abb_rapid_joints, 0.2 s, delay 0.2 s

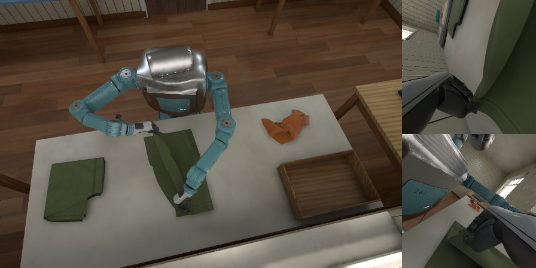R joints 95 52 -62 118 130 -67 -40, 408 -85 120, -16 31 -94, -23 91 34, 0, tips 13 45 121, 17 58 125, 4 57 124. L joints 114 15 -89 48 90 -55 -49, 789 119 73, 44 30 -85, -34 93 15, 0, tips 17 -41 123, 21 -57 125, 4 -54 124. Torso joints 118. Base. Camera 958 165 1208, -45 1 -89, -4 100 3
T_ROB_R: MoveAbsJ [95.0,51.6,-62.2,118.2,129.6,-66.9,-40.2], vmax, fine, tool0;
T_ROB_R: g_MoveTo 0.0;
T_ROB_R: Set_thumb [13.3,45.4,121.0];
T_ROB_R: Set_index [17.3,58.5,125.0];
T_ROB_R: Set_middle [4.2,56.9,124.5];
T_ROB_L: MoveAbsJ [113.5,14.6,-88.9,47.5,89.7,-54.9,-48.8], vmax, fine, tool0;
T_ROB_L: g_MoveTo 0.0;
T_ROB_L: Set_thumb [16.6,-41.4,123.0];
T_ROB_L: Set_index [20.7,-56.5,125.2];
T_ROB_L: Set_middle [4.3,-53.6,123.9];
Set_torso [118.1];
Set_base [0.0,0.0,0.0];

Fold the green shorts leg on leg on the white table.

T_ROB_R: MoveAbsJ [104.2,44.2,-61.6,116.7,130.6,-66.0,-29.7], vmax, fine, tool0;
T_ROB_R: Set_thumb [18.4,64.5,111.7];
T_ROB_R: Set_index [19.6,38.1,116.0];
T_ROB_R: Set_middle [4.8,48.8,120.6];
T_ROB_L: MoveAbsJ [115.9,18.1,-87.7,50.4,91.1,-57.4,-49.4], vmax, fine, tool0;
T_ROB_L: Set_thumb [16.8,-51.4,119.4];
T_ROB_L: Set_index [20.4,-47.2,122.0];
T_ROB_L: Set_middle [4.4,-52.5,123.4];
Set_base [-0.1,0.3,0.0];
